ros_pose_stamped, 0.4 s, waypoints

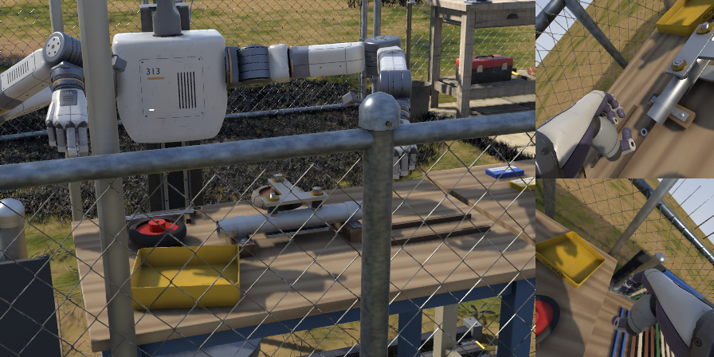R 604 -208 222, 0 0 -100, 100 -1 0, 48, tips 15 15 124, 24 78 125, 6 79 125, -10 40 66, -21 39 60. L 569 437 110, 1 0 -100, -96 27 0, 11, tips 18 -29 106, 18 -65 108, 6 -44 74, -9 -40 65, -21 -39 60. Base. Camera 2090 -86 651, -94 16 -31, 17 98 -2
right_pose: {position: {x: 0.6038, y: -0.2083, z: 0.2219}, orientation: {x: -0.710, y: -0.704, z: 0.000, w: 0.000}}
right_gripper: {position: 0.0484}
right_thumb: {thumb_x: 0.0151, thumb_y: 0.0151, thumb_z: 0.1241}
right_index: {index_x: 0.0236, index_y: 0.0782, index_z: 0.1253}
right_middle: {middle_x: 0.0060, middle_y: 0.0788, middle_z: 0.1251}
right_ring: {ring_x: -0.0101, ring_y: 0.0400, ring_z: 0.0664}
right_little: {little_x: -0.0213, little_y: 0.0390, little_z: 0.0596}
left_pose: {position: {x: 0.5690, y: 0.4368, z: 0.1100}, orientation: {x: -0.604, y: 0.797, z: 0.000, w: 0.003}}
left_gripper: {position: 0.0106}
left_thumb: {thumb_x: 0.0178, thumb_y: -0.0289, thumb_z: 0.1060}
left_index: {index_x: 0.0180, index_y: -0.0655, index_z: 0.1081}
left_middle: {middle_x: 0.0062, middle_y: -0.0435, middle_z: 0.0742}
left_ring: {ring_x: -0.0095, ring_y: -0.0405, ring_z: 0.0654}
left_little: {little_x: -0.0214, little_y: -0.0390, little_z: 0.0597}
base: {forward: 0.0000, left: 0.0000, turn_left: 0.000}

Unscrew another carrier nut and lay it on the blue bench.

right_pose: {position: {x: 0.6041, y: -0.2085, z: 0.2214}, orientation: {x: -0.710, y: -0.704, z: 0.000, w: 0.000}}
right_gripper: {position: 0.0486}
right_thumb: {thumb_x: 0.0153, thumb_y: 0.0148, thumb_z: 0.1242}
right_index: {index_x: 0.0236, index_y: 0.0784, index_z: 0.1253}
right_middle: {middle_x: 0.0059, middle_y: 0.0788, middle_z: 0.1251}
right_ring: {ring_x: -0.0101, ring_y: 0.0401, ring_z: 0.0666}
right_little: {little_x: -0.0206, little_y: 0.0391, little_z: 0.0597}
left_pose: {position: {x: 0.5706, y: 0.4003, z: 0.1486}, orientation: {x: -0.228, y: 0.974, z: 0.002, w: 0.002}}
left_gripper: {position: 0.0105}
left_thumb: {thumb_x: 0.0178, thumb_y: -0.0290, thumb_z: 0.1060}
left_index: {index_x: 0.0180, index_y: -0.0655, index_z: 0.1080}
left_middle: {middle_x: 0.0062, middle_y: -0.0439, middle_z: 0.0743}
left_ring: {ring_x: -0.0095, ring_y: -0.0406, ring_z: 0.0659}
left_little: {little_x: -0.0213, little_y: -0.0390, little_z: 0.0598}
base: {forward: -0.0001, left: 0.0002, turn_left: 0.000}
